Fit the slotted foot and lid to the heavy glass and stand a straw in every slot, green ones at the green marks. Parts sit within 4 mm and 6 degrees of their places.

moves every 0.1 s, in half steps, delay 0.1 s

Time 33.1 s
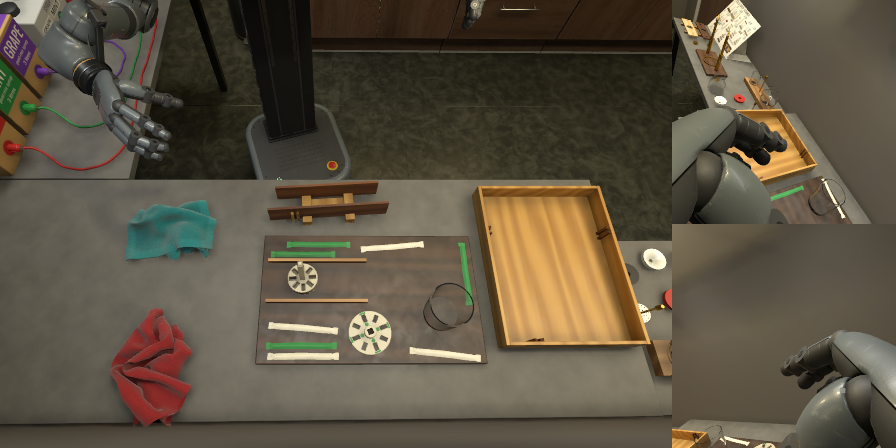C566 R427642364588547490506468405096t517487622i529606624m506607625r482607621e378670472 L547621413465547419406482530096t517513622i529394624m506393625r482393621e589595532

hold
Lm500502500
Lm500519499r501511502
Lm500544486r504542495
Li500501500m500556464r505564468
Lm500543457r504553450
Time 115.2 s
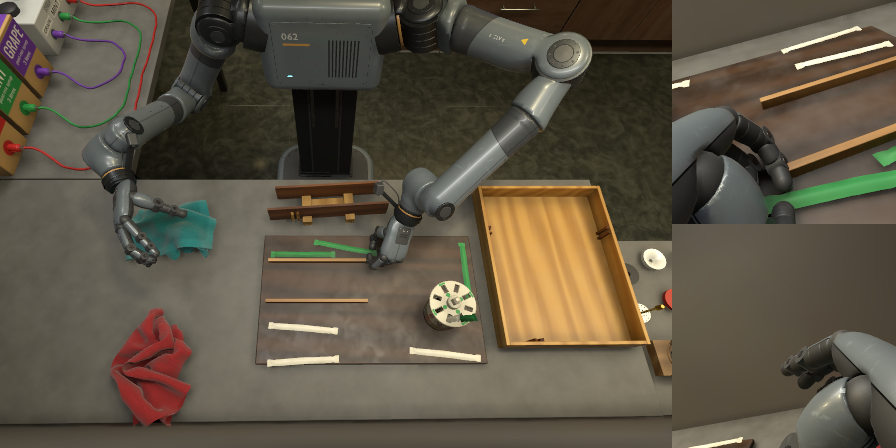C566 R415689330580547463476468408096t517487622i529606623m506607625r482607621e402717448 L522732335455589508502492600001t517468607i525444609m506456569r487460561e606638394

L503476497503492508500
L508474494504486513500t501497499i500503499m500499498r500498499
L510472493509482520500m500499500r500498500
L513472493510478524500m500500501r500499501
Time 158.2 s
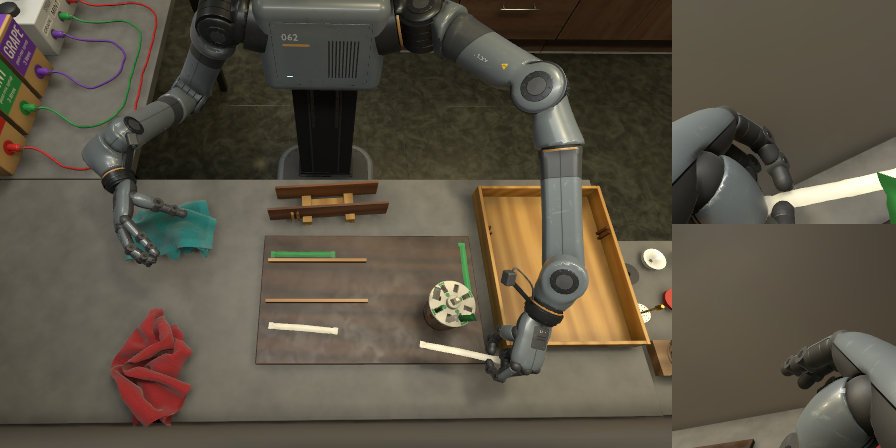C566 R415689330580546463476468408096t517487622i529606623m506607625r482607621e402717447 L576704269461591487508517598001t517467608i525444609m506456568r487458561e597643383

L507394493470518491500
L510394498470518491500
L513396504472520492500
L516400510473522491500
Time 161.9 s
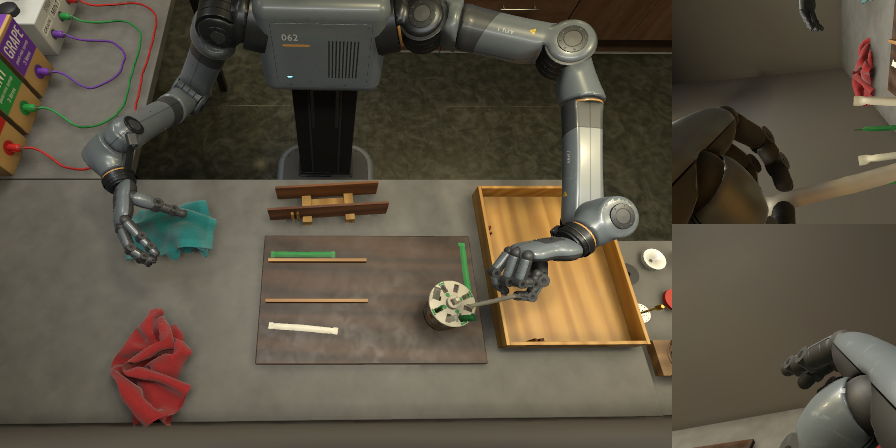C566 R415689330580547463476468408096t517487622i529606623m506607625r482607621e402717447 L575671291461542418590536476001t517467608i525444609m506456569r487458561e615644409

L501512493
L500510494
L497508500500500497500
L494506503499500496500
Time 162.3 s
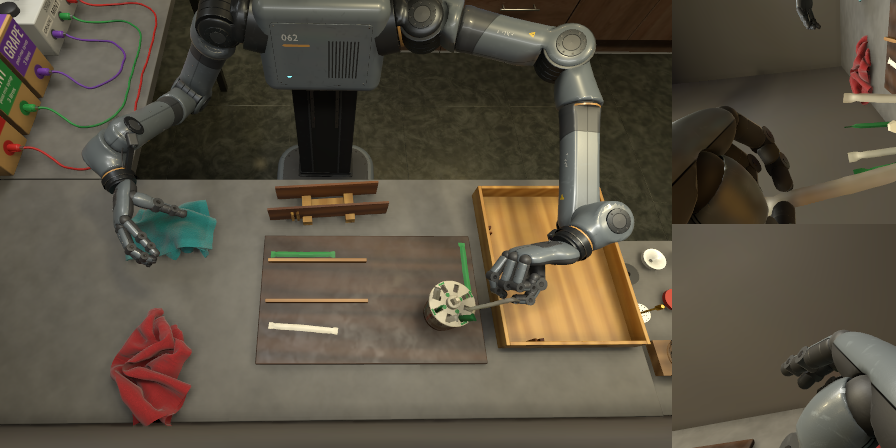C566 R415689330580547463476468408096t517487622i529606623m506607625r482607621e402717447 L575673290462542418590536476001t517467608i525444609m506456569r487458561e615645408

L493504504499500496500
L493502504497500497500
L497500503
hold
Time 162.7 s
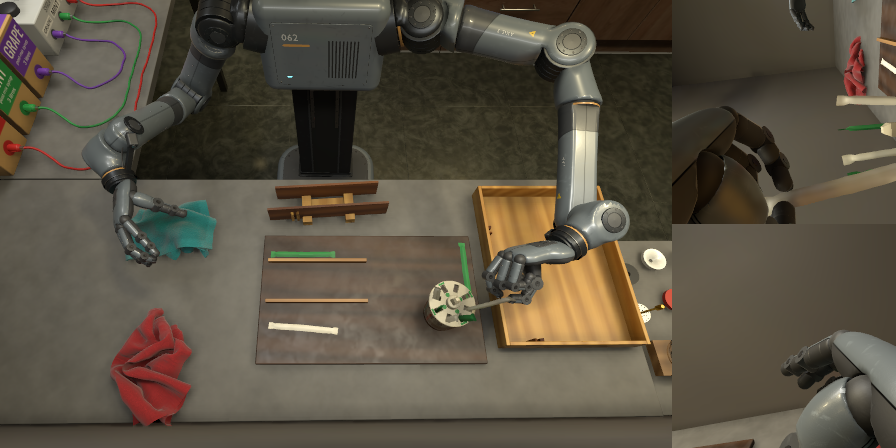C566 R415689330580547463476468408096t517487622i529606623m506607625r482607621e402717447 L574674291463542417591533476001t517467608i525444609m506456569r487458561e615645409

hold
L496506501500500497500
L494514503499500496500
L490524504500500494500
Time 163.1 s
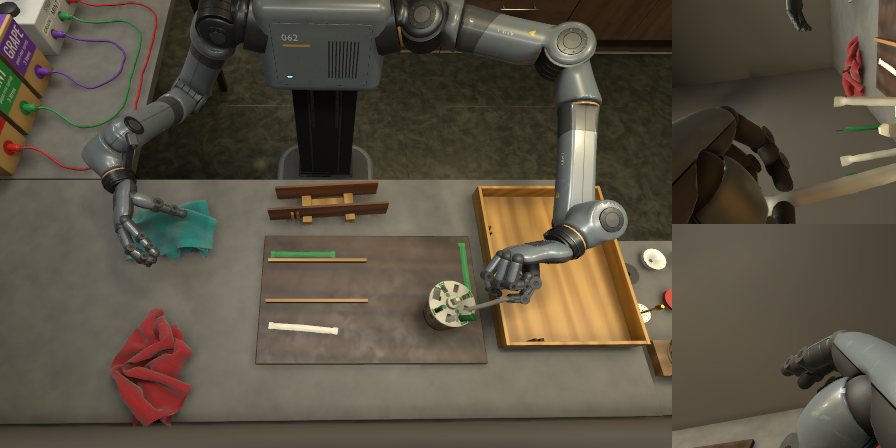C566 R415689330580547463476468408096t517487622i529606623m506607625r482607621e402717447 L574675291463542417592532476001t517467608i525444609m506456569r487458561e615645409

L489532506500500494500t501496498i500502499
L489540506
L490544504
L493542502501500501500
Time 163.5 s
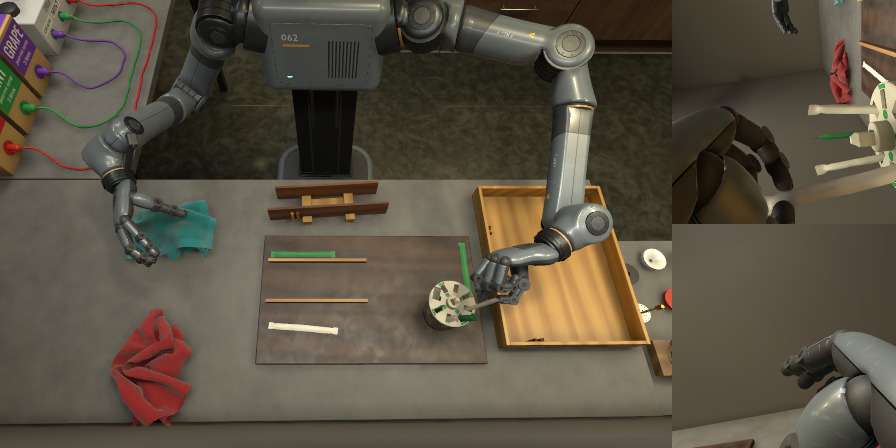C566 R415689330580547463476468408096t517487622i529606623m506607625r482607621e402717447 L572683292465543417593529476001t517467608i525444609m506456569r487458561e616646409

L496534501
L494526503499500499500
L493516504496500496500
L494512503496500496500
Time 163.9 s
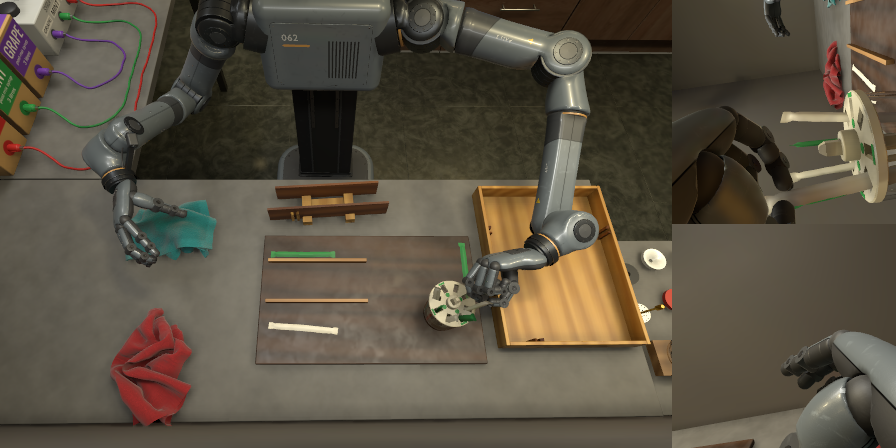C566 R415689330580547463476468408096t517487622i529606623m506607625r482607621e402717447 L570689293465542416593529476001t517467608i525444609m506456569r487458561e616649409

L496510501496500496500
L497508500499500499500
L500506500
hold
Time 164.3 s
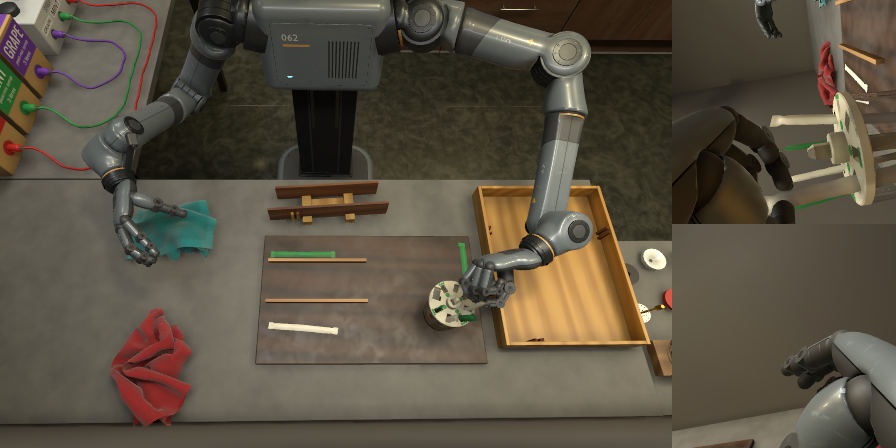C566 R415689330580547463476468408096t517487622i529606623m506607625r482607621e402717447 L570691293466541416593527475001t517467608i525444609m506456569r487458561e616650409

hold
hold
Lt501498499i500501499
Lt501500500i500501500
Lt500501500i500499500
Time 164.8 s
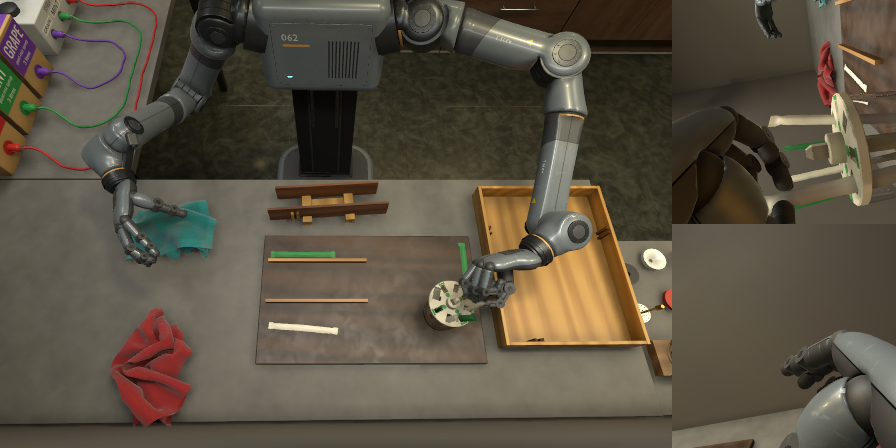C566 R415689330580547463476468408096t517487622i529606623m506607625r482607621e402717447 L570692293466541416593527475001t517467608i525443609m506456569r487458561e616650409

Lt500502500i500498500
Lt499503500i500497500
Lt500505500i501493500m500500502r500501502
Lt500503500m500500504r500501504
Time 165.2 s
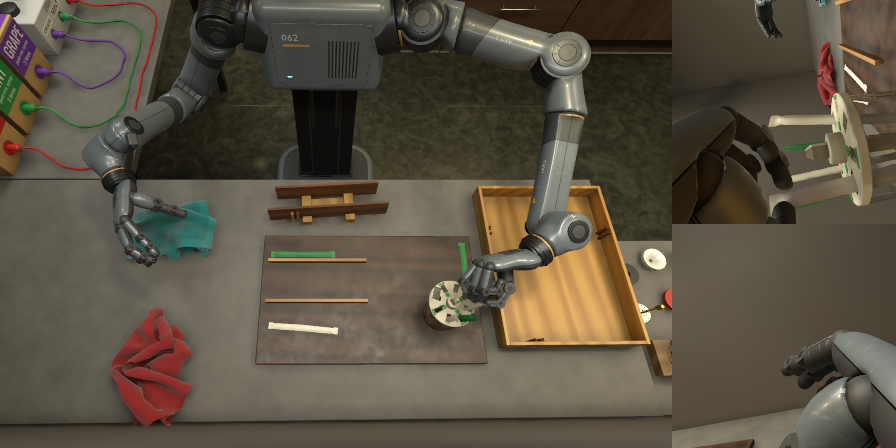C566 R415689330580547463476468408096t517487622i529606623m506607625r482607621e402717447 L570692293466541416593527475003t517469608i525442609m506456569r487458561e616650409

Lm500500505r500501504
Lm500500504r500500503
Lr500500502
hold
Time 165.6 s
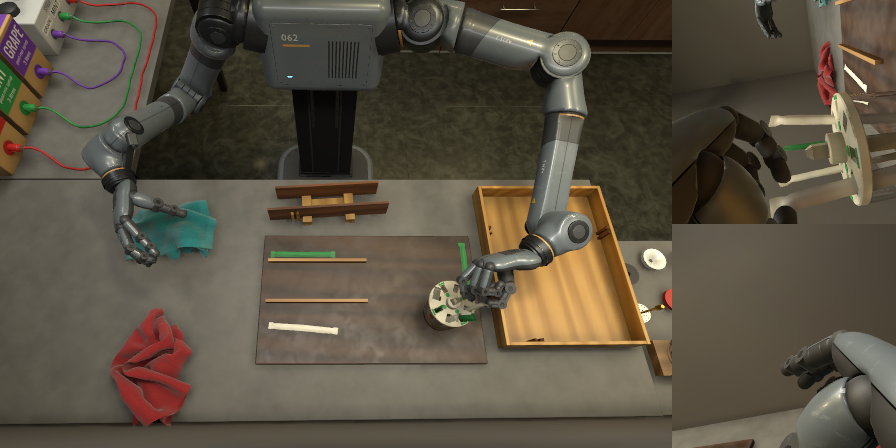C566 R415689330580547463476468408096t517487622i529606623m506607625r482607621e402717447 L570692293466541416593527475009t517471608i526436609m506456574r487459565e616650409

Lm500500501
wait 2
L500498500
L501494499
L504488499
L507484498
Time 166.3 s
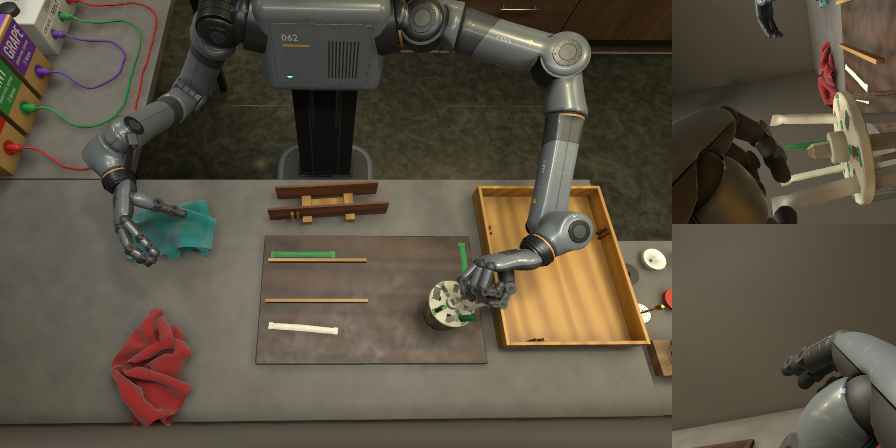C566 R415689330580547463476468408096t517487622i529606623m506607625r482607621e402717447 L570691293466541416593527475009t517472608i526436609m506456575r487459566e616650409

L508480497
L511478497
L511476497
L508476497
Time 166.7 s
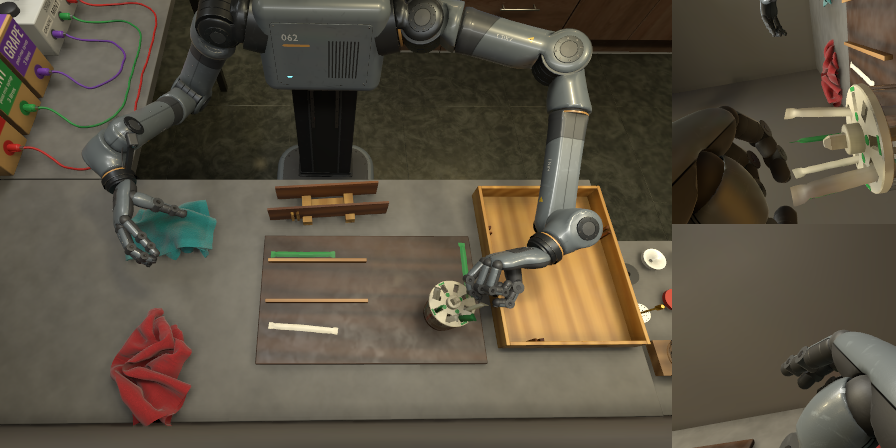C566 R415689330580547463476468408096t517487622i529606623m506607625r482607621e402717447 L572687292466541416593527475009t517472608i526436609m506456575r487459566e616649409

L506478497
L504484499
L503490500e499488499
hold
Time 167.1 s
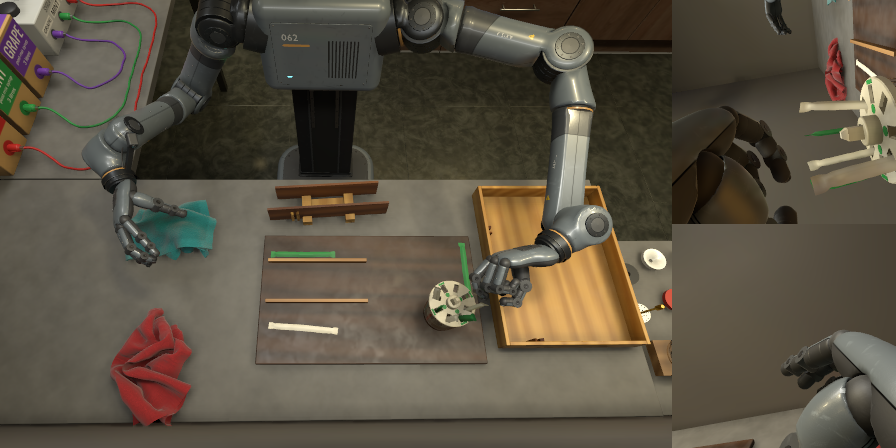C566 R415689330580547463476468408096t517487622i529606623m506607625r482607621e402717447 L573683292466541416593527475009t517472608i526436609m506456575r487459566e616647409

hold
hold
L499502504500504497500t500506501i501494500
L499504510498508493500t500511500i501489500
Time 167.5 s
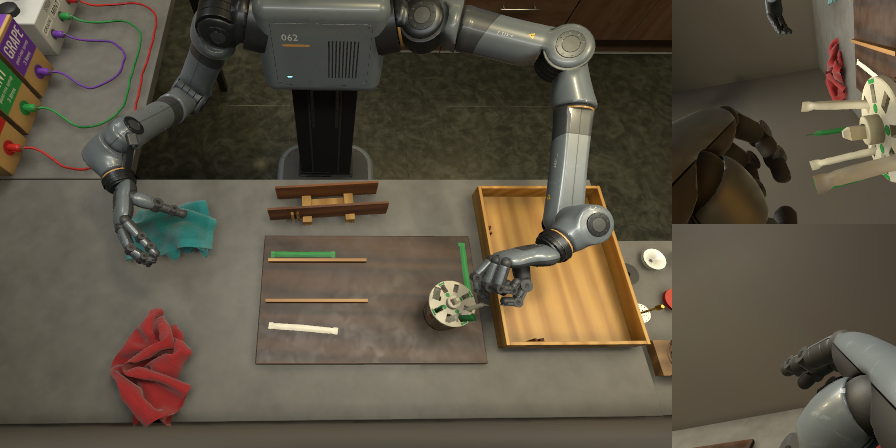C566 R415689330580547463476468408096t517487622i529606623m506607625r482607621e402717447 L573682292466541416593527475009t517472608i526436609m506456575r487459566e616646409

L500506517496512490500t500515503i501484503
L500508525494518486500t500517510i502483511
L502512532491524480500t500516514i501486514
L501512537491528478500t500517512i501484511
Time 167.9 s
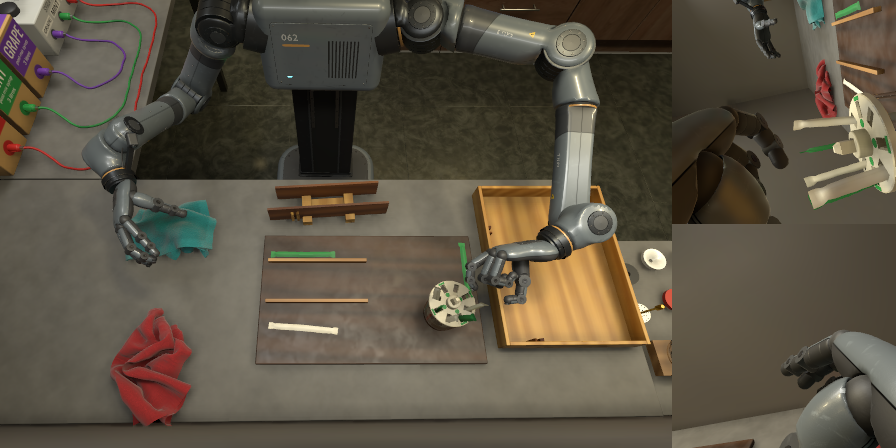C566 R415689330580547463476468408096t517487622i529606623m506607625r482607621e402717447 L573684296460542418592517464036t517489614i527417617m506456575r487459566e616645409

L499514535491530478500t500517506i502483505
L501512534491530478500t500515501i501485501
L499512533491528478500
L501510531493528476500t500505498
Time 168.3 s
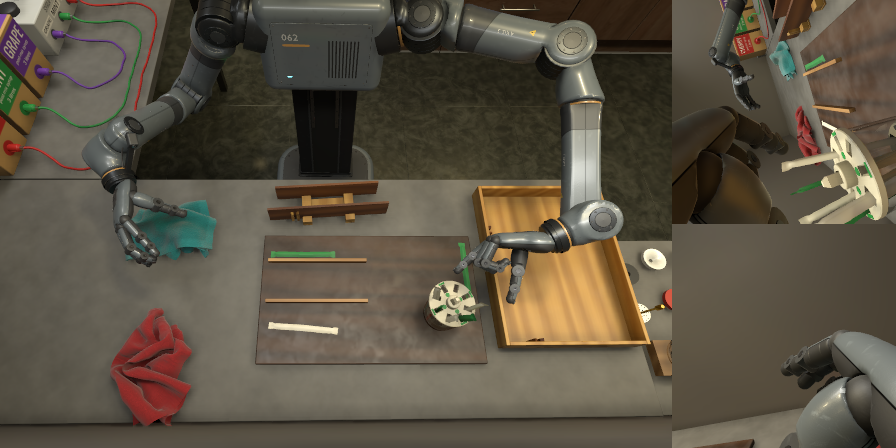C566 R415689330580547463476468408096t517487622i529606623m506607625r482607621e402717447 L573687304450543425583499445066t517509623i529396624m506456575r487459566e616644410

L499510530493530476500t500503499
L498510528493530476500
L499510527493528476500
L500508525491528478500
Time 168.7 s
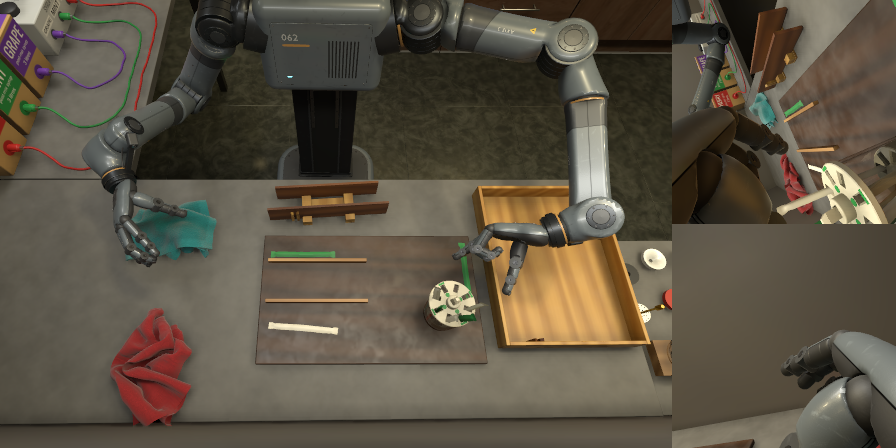C566 R415689330580547463476468408096t517487622i529606623m506607625r482607621e402717447 L572689311443548433568481429070t517513622i529397624m506456575r487459566e615643409

L499508524491530478500
L498510523494530477500
L499508521494528477500
L499508521493528476500
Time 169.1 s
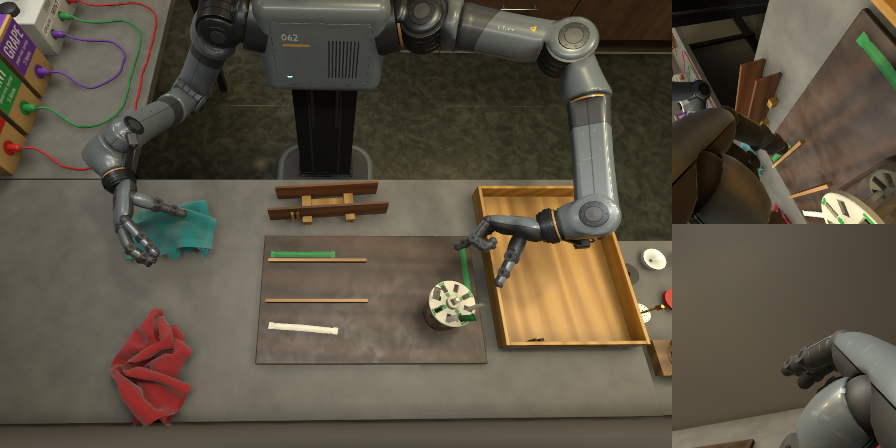C566 R415689330580547463476468408096t517487622i529606623m506607625r482607621e402717447 L572692316438554443547466418070t517513622i529397624m506456575r487459566e615641408

L499508521493530476500
L498508520493530476500
L498508520493530476500
L499508518493528476500
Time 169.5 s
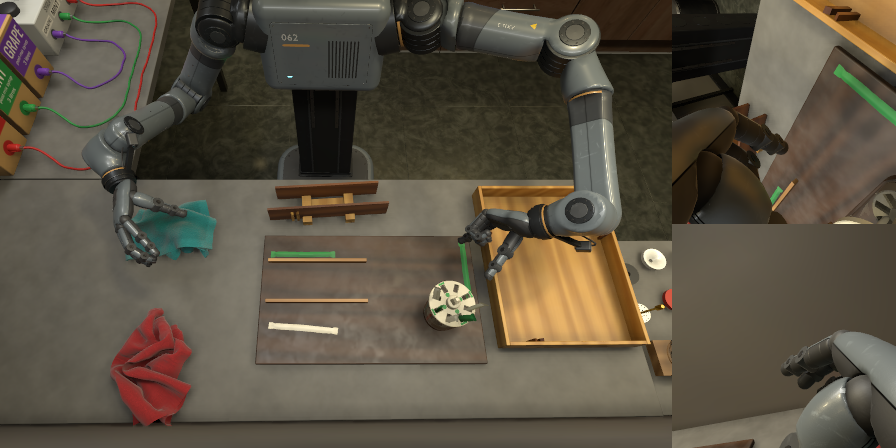C566 R415689330580547463476468408096t517487622i529606623m506607625r482607621e402717447 L572694321437561452521455413070t517513622i529397624m506456575r487459566e614640407

L497508517493528479500
L497508517494530477500
L496510516493530476500
L497510514493528476500
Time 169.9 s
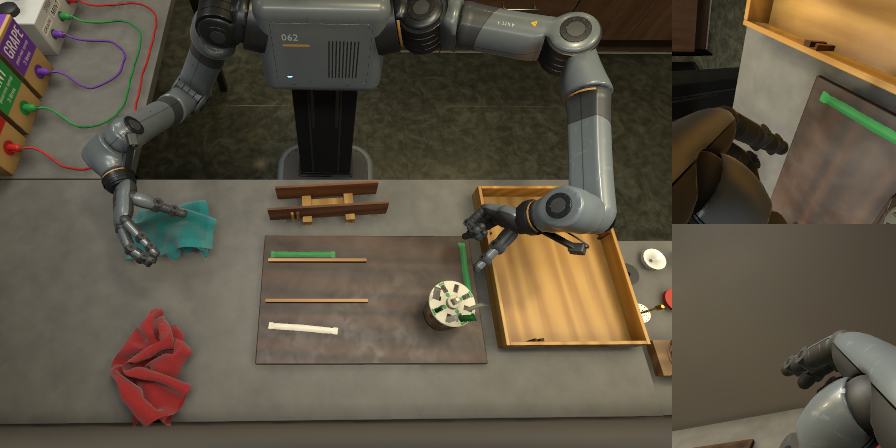C566 R415689330580547463476468408096t517487622i529606623m506607625r482607621e402717447 L572696325439569462494448415070t517513622i529397624m506456575r487459566e613638407

L499510516494528477500e496484499
L497510514493530476500
L496512513493530476500
L496514513493528476500
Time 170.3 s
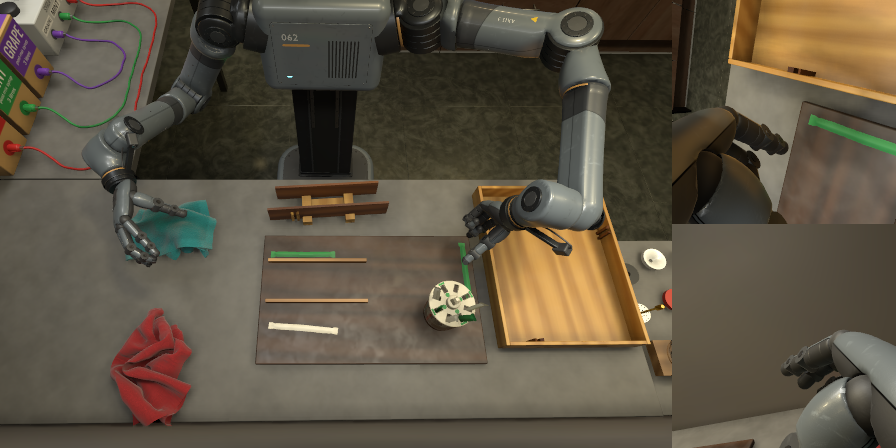C566 R415689330580547463476468408096t517487622i529606623m506607625r482607621e402717447 L571699328444578470467446422070t517513622i529397624m506456575r487459566e612635406

L497514514494528477500
L497514514494528477500
L496514513493530476500
L496516513491530478500
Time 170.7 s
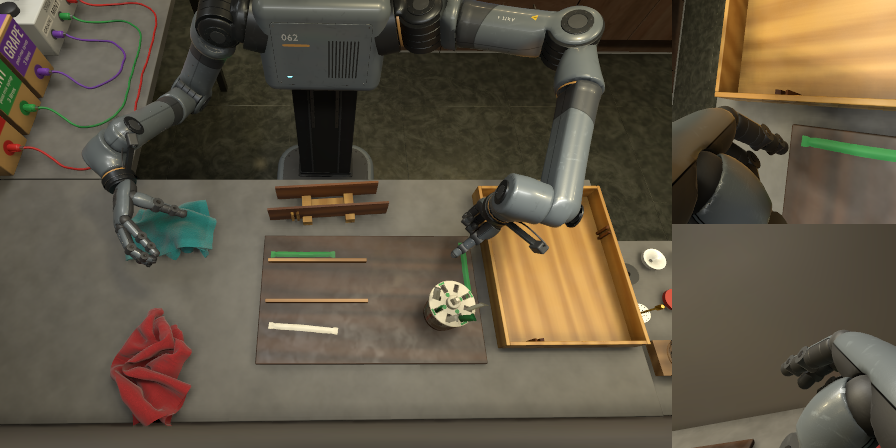C566 R415689330580547463476468408096t517487622i529606623m506607625r482607621e402717447 L571702332453585477443450435070t517513622i529397624m506456575r487459566e612634406

L496518513493528479500
L497520511494528477500
L497522511493528476500
L495524511493530476500
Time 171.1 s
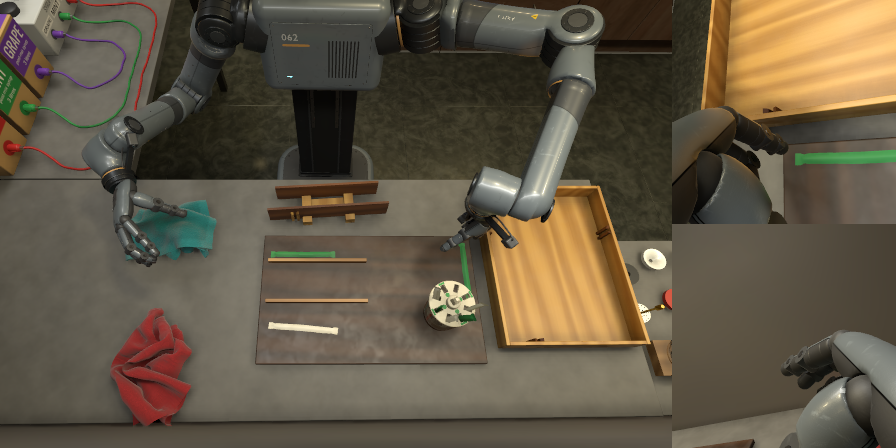C566 R415689330580547463476468408096t517487622i529606624m506607625r482607621e402717447 L571706334463591481423458452070t517513622i529397624m506456575r487459566e612633405

L495526511493530476500
L496528513494528477500
L497526511495526479500
L497524509495522482500
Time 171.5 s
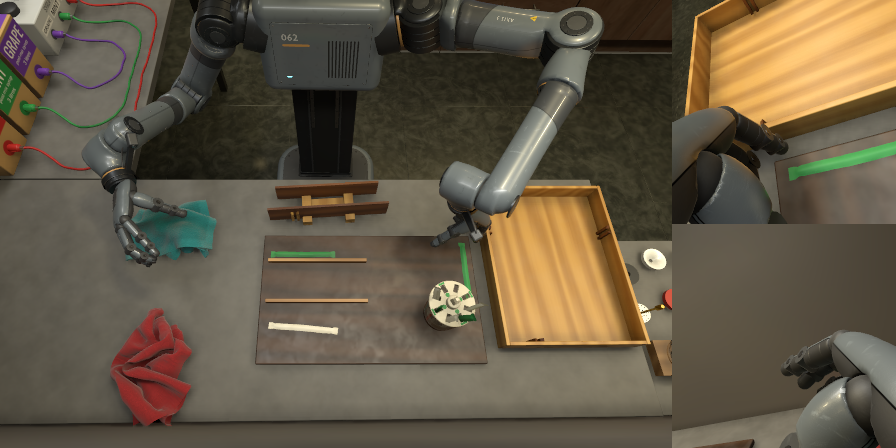C566 R415689330580547463476468408096t517487622i529606623m506607625r482607621e402717447 L570712337475595483408471473070t517513622i529397624m506456575r487459566e611634404

L497518506496516487500
L499512504498510493500
hold
hold
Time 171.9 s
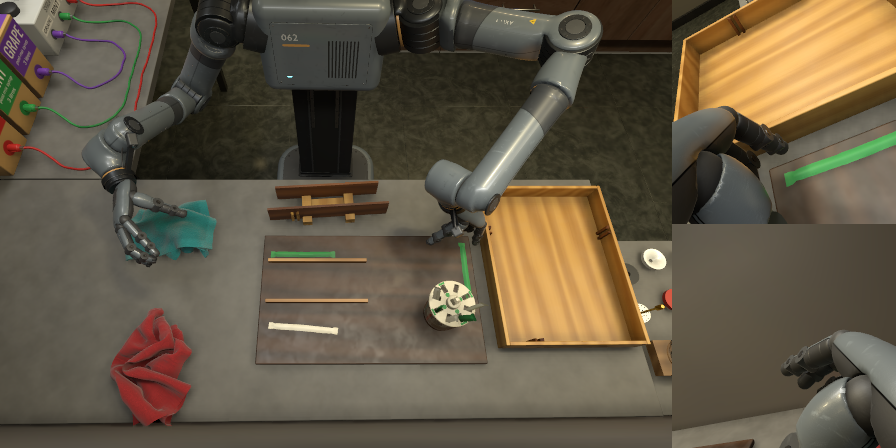C566 R415689330580547463476468408096t517487622i529606623m506607625r482607621e402717447 L570716338481597483404478484070t517513622i529397624m506456575r487459566e611634403

hold
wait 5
L500504497
L500510492
L500518483
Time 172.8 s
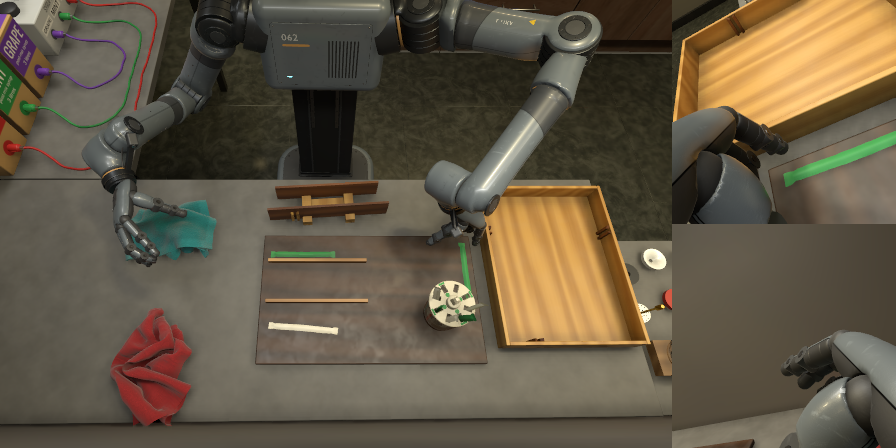C566 R415689330580547463476468408096t517487622i529606623m506607625r482607621e402717447 L570716337481597483404478483070t517513622i529397624m506456575r487459566e610634402

L500524475499502499500
L497530472
L498532473
L501530479e488506480
